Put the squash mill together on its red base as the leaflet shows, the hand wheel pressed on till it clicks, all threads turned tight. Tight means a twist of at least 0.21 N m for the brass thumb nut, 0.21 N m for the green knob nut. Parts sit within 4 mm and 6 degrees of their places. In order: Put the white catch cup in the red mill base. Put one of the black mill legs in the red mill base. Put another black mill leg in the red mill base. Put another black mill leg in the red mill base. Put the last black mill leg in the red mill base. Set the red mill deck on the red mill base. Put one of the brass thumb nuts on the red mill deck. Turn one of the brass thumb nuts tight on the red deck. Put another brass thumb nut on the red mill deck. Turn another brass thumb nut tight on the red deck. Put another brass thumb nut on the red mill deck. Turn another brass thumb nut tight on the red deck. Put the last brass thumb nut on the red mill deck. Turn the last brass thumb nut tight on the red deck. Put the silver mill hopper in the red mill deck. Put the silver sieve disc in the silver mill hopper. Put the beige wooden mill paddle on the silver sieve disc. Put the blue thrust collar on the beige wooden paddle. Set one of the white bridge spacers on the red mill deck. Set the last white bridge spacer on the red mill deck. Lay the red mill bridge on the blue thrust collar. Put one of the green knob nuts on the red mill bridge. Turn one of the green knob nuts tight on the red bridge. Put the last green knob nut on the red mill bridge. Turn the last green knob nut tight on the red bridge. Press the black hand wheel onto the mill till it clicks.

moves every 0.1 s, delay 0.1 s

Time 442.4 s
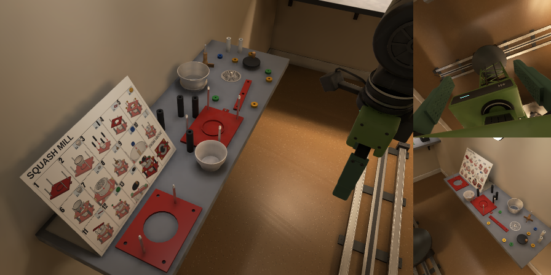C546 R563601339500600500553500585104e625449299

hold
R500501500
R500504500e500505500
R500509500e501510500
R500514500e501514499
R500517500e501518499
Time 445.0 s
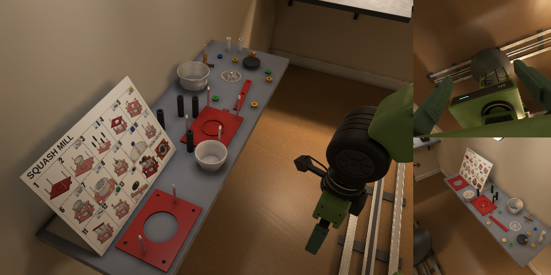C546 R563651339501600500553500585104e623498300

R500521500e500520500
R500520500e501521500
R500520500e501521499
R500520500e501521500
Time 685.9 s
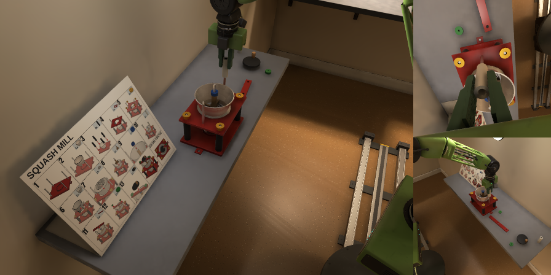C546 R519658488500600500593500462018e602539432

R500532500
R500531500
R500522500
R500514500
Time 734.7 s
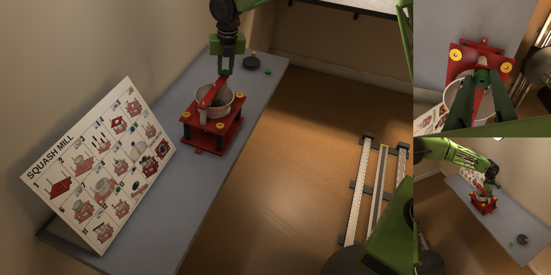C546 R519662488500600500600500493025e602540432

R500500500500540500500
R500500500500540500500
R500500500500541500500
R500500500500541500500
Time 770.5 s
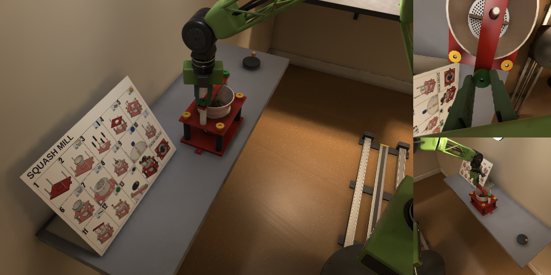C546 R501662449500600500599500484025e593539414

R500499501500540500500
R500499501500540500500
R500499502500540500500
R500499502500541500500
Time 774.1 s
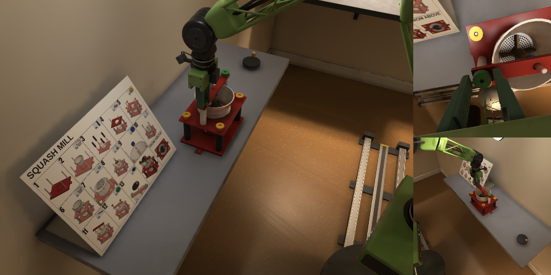C546 R501662449500600500523500597035e594539414

R500500501500460500500
R500500500500461500500
R500500500501461500500
R500500500501463500500
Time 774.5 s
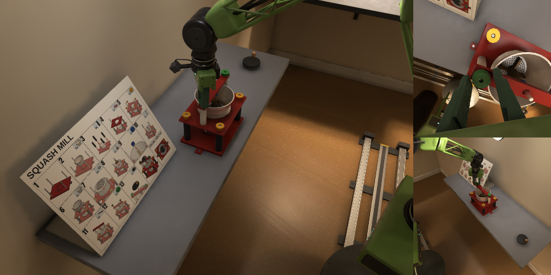C546 R501662450500600500463500593035e594539414

R500500500500478500500
R500500500500494500465
hold
R500500500500504500500
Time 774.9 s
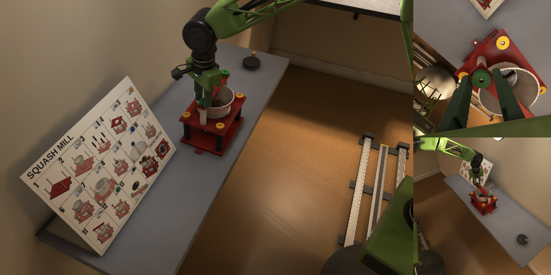C546 R501662450500600501440499580026e594539413

R499500500500516500500
R499500500500529500500
R499500501500536500500
R499500501500538500500
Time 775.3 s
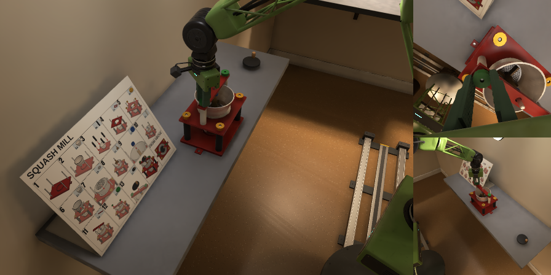C546 R501662449500600501466499594025e594539414

R499500501500539500500
R499500501500539500500
R499500501500539500500
R499500501500539500500
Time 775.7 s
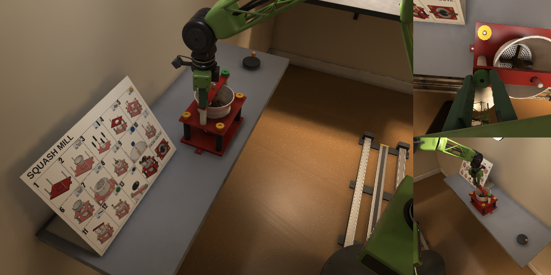C546 R501662449500600500523499597025e593539414

R499500501500539500500
R499500501500539500500
R499500501500539500500
R499500501500539500500
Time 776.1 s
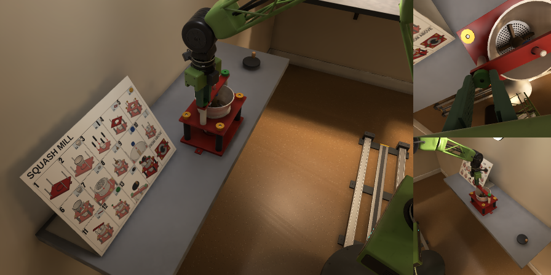C546 R501662449501600500573499569025e593539414

R499500501500539500500
R499500501500539500500
R499500501500539500500
R500500501500540500500
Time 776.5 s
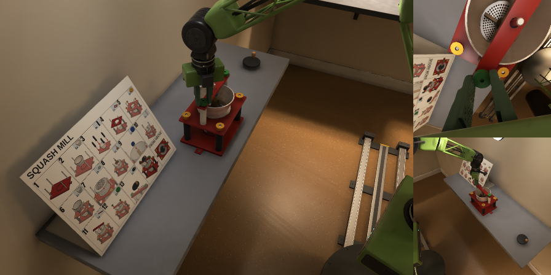C546 R501662449501600500598499518025e593539414

R500500501500540500500
R500500501500537500500
R500500501500524500500
hold
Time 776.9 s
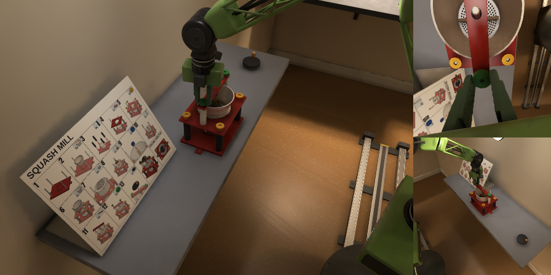C546 R501662449500600499594499466025e593539414

hold
hold
R500500501500502500515
hold
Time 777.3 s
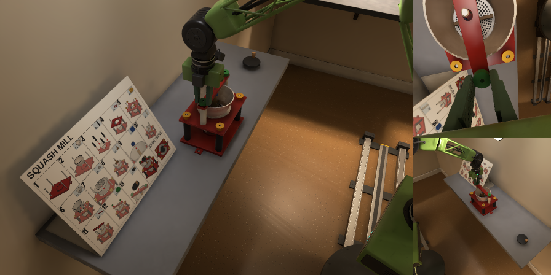C546 R501662449500600499593500463025e593539414

hold
hold
R500495500
R501486501
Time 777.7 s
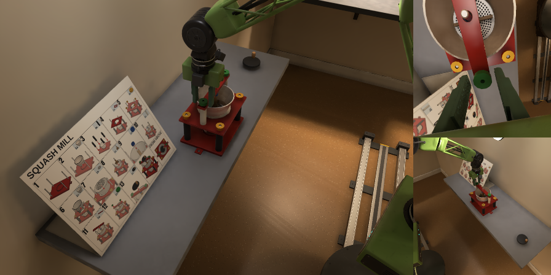C546 R501662450500600499593499462040e594539414

R504482510500500500540
R510485524500500500540
R515492537500499500540
R519496545500498500540
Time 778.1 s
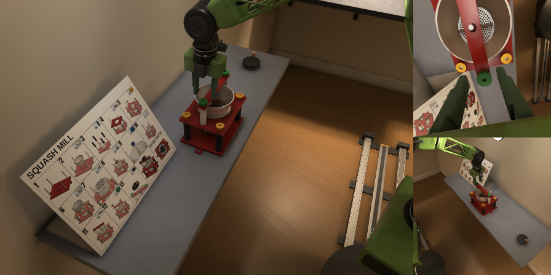C546 R504655457500600499593499462059e598537417

R520499549500498500530
R520500549
R521500549501499500500
R521502549501498499500
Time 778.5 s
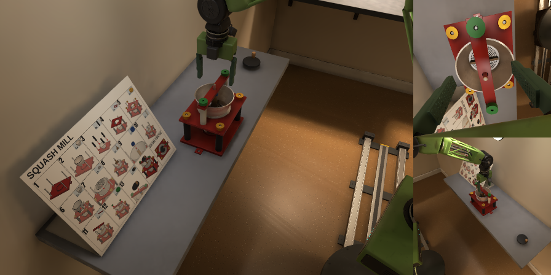C546 R513654478500600499594500465096e602538427

R520503549
R520504549500498500500
R521505549
R520508548501498500500
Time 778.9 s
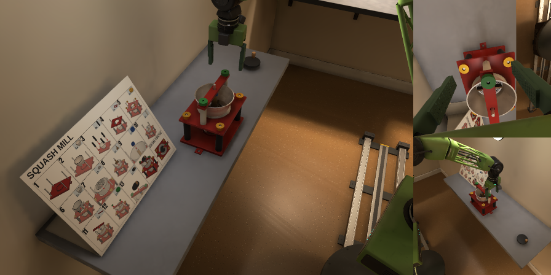C546 R522656499500600499595499467096e604541438

R519511548
R520512548500498500500
R520513547
R519516546501499500500
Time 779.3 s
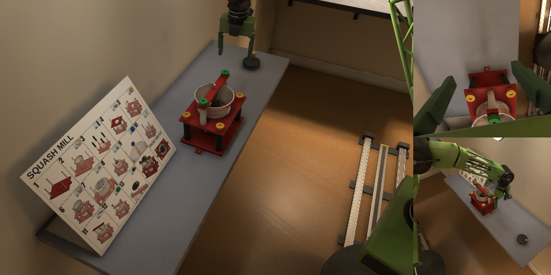C546 R531660520500600499595500470096e605546451

R519518545501498500500
R519520545
R519522545500499500500
R519522545500498500500
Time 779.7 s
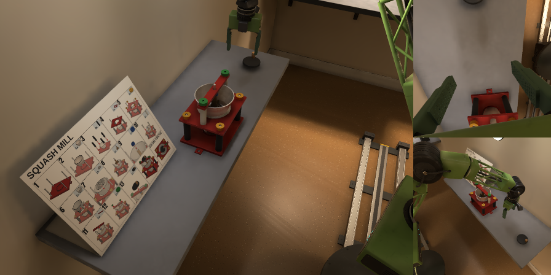C546 R540669540500600499596500472096e606553465

R518522545
R518522544501499500500
R518521543501498500500
R517520542
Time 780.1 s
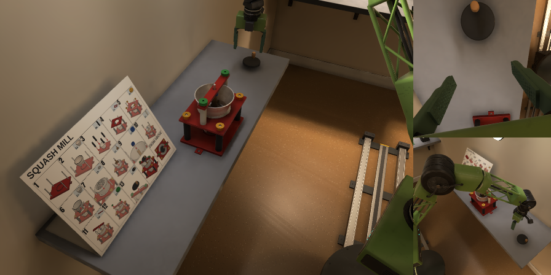C546 R548678560500600499597500474096e607562479

R515518535
R510512524500499500500
R505506513
R502503505
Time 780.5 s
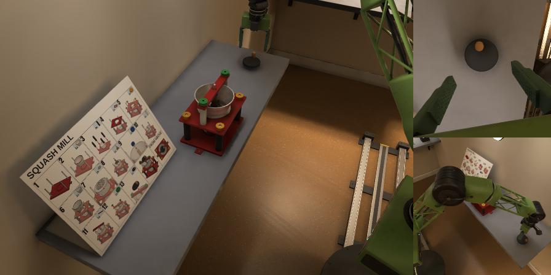C546 R553685573500600499597500476096e608568488

hold
hold
hold
R500508500501500500500
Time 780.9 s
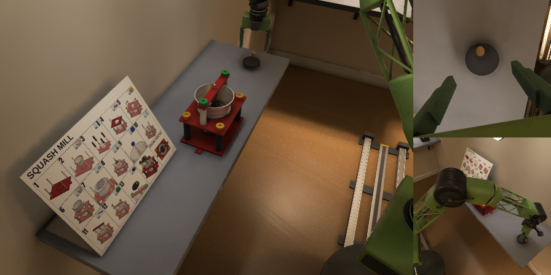C546 R554685574500600499597500476096e608568488

R500518499
R500528499
R500532500
R500532500
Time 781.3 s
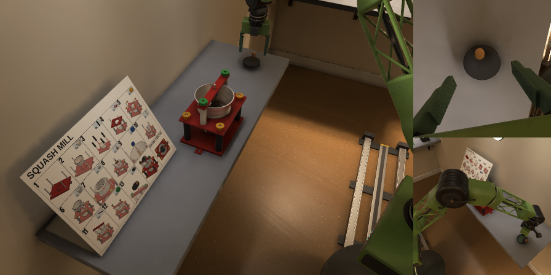C546 R554694574500600500597500476096e607572491

R500529500
R500520500
R500512500
R500506500
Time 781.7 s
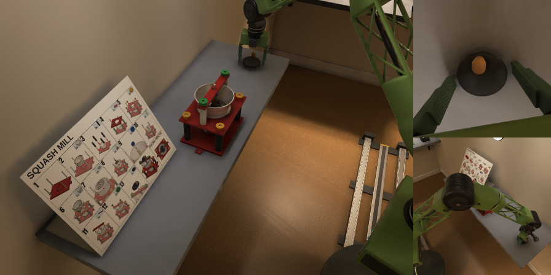C546 R554705574500600500597500476096e605576494

R500503500
hold
R500500500500500500460
R500500500500500500460
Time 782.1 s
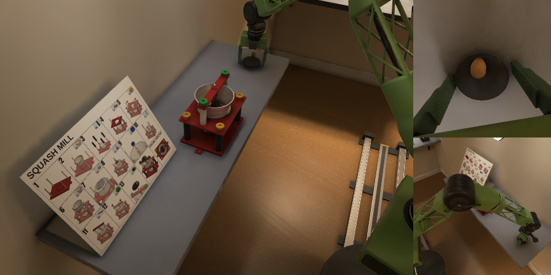C546 R554706574500600500597500476096e604576494

R500500500500500500460
R500500500500500500460
R500500500500500500490
R500500500500500500490
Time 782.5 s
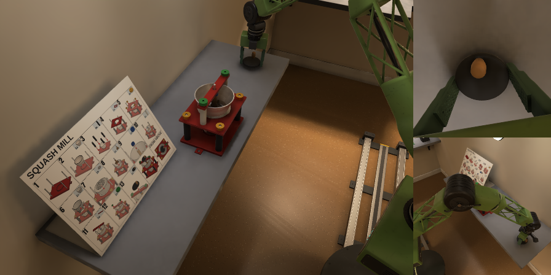C546 R554706574500600500597500476078e604576494

R500499500500500500490
hold
hold
hold
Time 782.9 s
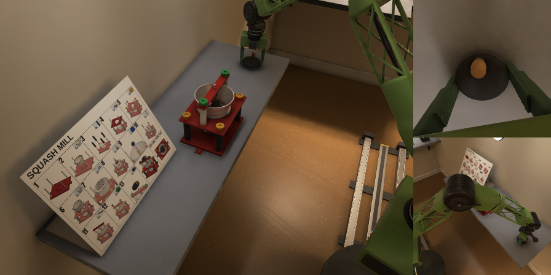C546 R554706574500600500597500476078e604576494

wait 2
R500490499
R500478497
R499467486
R497462474
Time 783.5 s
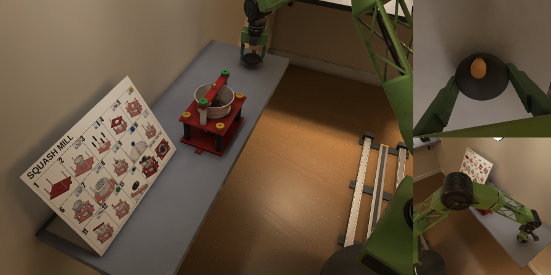C546 R554698571500600500597500476078e606571490

R496461464
R496464460500501500500
R496466458
R495465458
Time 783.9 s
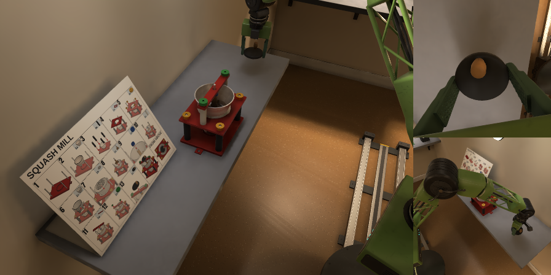C546 R552682554500600501597500475078e609557474

R495466458500501499500
R494467457
R492468457499501500500
R490470457499501500500
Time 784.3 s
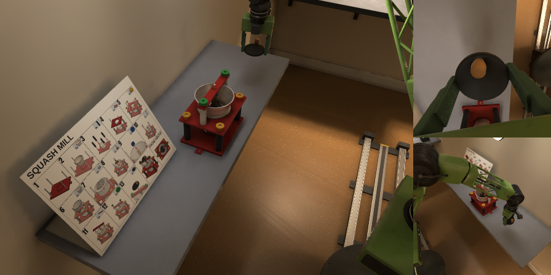C546 R549667535500600501597500474078e612546458

R489472456
R487473454500501500500
R484474455
R482477455499501500500
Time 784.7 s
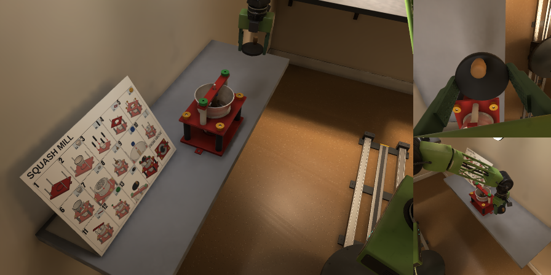C546 R543655516500600501596500473078e615538443

R479482455499501500500
R475485455500501500500
R471490455500501500500
R468495456499501500500
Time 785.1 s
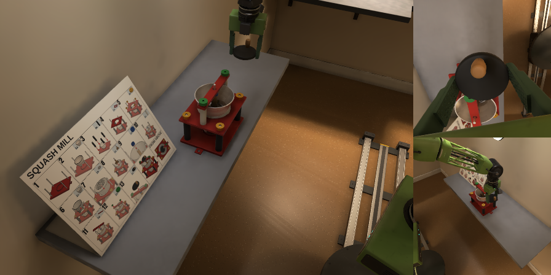C546 R532649496501600501596500471078e613534431

R467498458499501500500
R466499459500501500500
R466499460500501501500
R469500463
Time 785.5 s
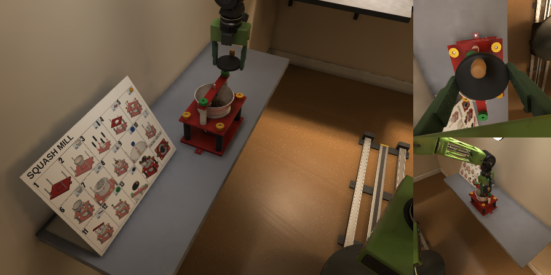C546 R517648478501600501595500469078e606535423

R477500472499501500500
R485501482
R493501492
hold
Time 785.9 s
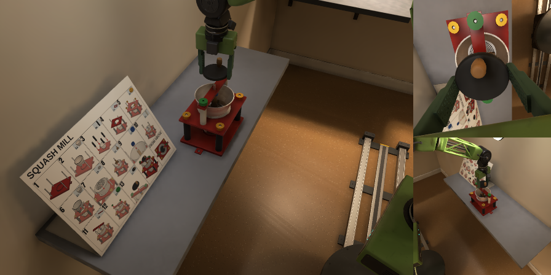C546 R510648469501600500595499469078e602536420

hold
hold
R500507500
R500515500500501501500
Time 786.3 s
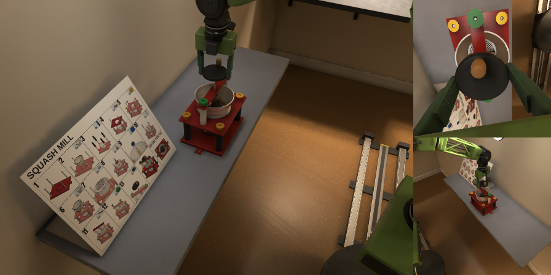C546 R510649469501600500595500469078e602536420

R500516500
R500511500
R500509500
R500510500
